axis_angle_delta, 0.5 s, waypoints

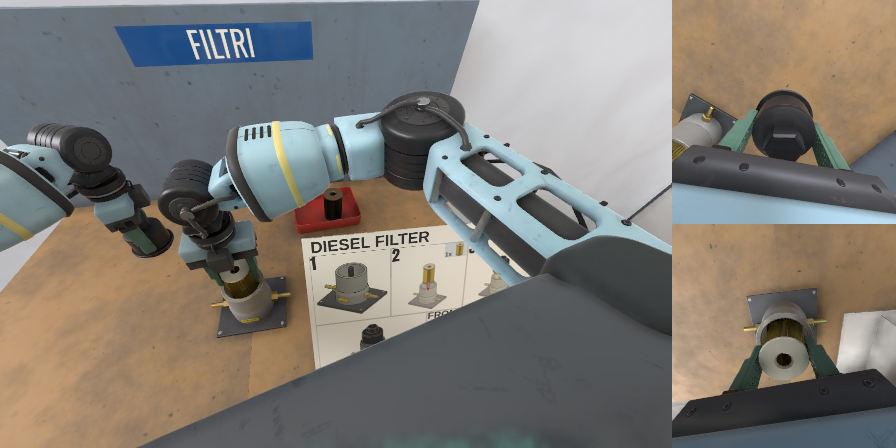R 433 59 135, 0 0 -100, -9 -100 0, 56. L 596 230 152, 0 0 -100, 98 18 0, 72. Base. Head -21 47. Camera 121 -29 557, 64 -25 -73, -36 -93 0

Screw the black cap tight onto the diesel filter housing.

right position: 0.1 0.1 -1.2; rotation: 0.65 -0.76 0.10 0.2; gripper: 4.6
left position: 0.0 0.0 0.1; gripper: 6.2
